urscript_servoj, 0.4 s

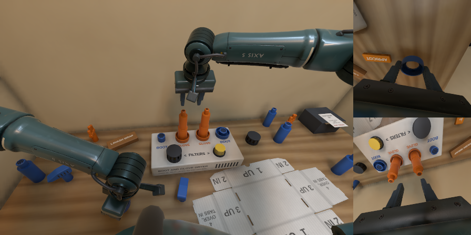R joints 106 32 -101 97 -95 79 -110, 533 -120 243, 33 -3 -94, 8 100 0, 45. L joints 94 22 -119 126 -106 86 -4, 308 128 68, 12 32 -94, -93 36 0, 57. Torso joints 368. Base. Head -8 41. Camera 113 -11 544, 75 -11 -65, -14 -99 0
servoj([1.8549, 0.5525, -1.7651, 1.6933, -1.6503, 1.3807, -1.9160]) # right
rq_move(150) # right
servoj([1.6324, 0.3767, -2.0809, 2.2048, -1.8480, 1.4941, -0.0638]) # left
rq_move(124) # left
set_torso([0.368])
set_base([0.000, 0.000, 0.0000])
set_head([-0.1412, 0.7142])

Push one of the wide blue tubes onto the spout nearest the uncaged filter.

servoj([1.8695, 0.7672, -1.7655, 1.6934, -1.5923, 1.4597, -1.9658]) # right
rq_move(111) # right
servoj([1.6954, 0.3447, -2.0567, 2.1358, -1.8596, 1.4521, -0.4073]) # left
rq_move(131) # left
set_base([0.000, 0.000, -0.0002])
